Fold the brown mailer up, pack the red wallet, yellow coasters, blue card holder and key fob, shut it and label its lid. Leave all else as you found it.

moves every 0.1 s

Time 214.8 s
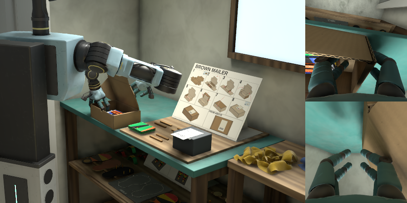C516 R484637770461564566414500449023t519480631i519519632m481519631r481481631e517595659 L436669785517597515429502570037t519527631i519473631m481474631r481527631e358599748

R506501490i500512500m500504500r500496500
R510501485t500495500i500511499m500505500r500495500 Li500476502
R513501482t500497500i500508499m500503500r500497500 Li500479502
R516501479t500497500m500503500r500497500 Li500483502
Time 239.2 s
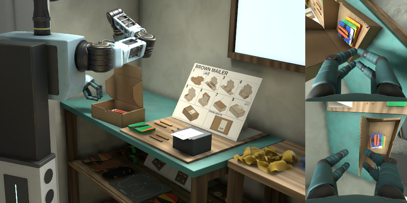C516 R470597782523594524435534432034t518475631i519525631m481524631r481475631e492567703 L433652794568572483430570517000t518509629i519494629m481493629r481507629e343605747

Lt500495498i500506497m500509496r500492496
R499501499 Lt500501502i500495503m500496502r500503502
Lt500501501i500499501m500501500r500499500
R499501499500500500500 Lt500503501i500495502m500497501r500503501
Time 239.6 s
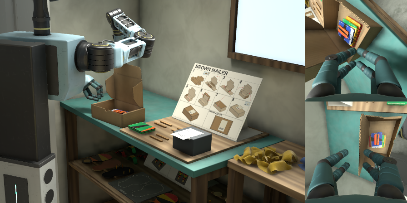C516 R470597782523594525436534431034t518475631i519525631m481524631r481475631e491567703 L433652794568572484430570517000t518509630i519493630m481493630r481508630e343604747

Lt500501501i500497501m500497501r500503501
L500499498m500497501
L501499498
L501499498
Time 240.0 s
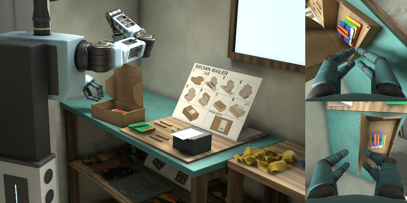C516 R470598782523594525436534432034t518475631i519525631m481524631r481475631e491568703 L433652794568572484430570517003t518510631i519490631m481490631r481510631e343604747

hold
hold
R501508499r500501500 L502503497
R501517498t500504499i500495499m500494499r500506499e503506498 L503508496
R501527498t500504500i500496500m500497500r500504500e504510498 L503512496e507501499
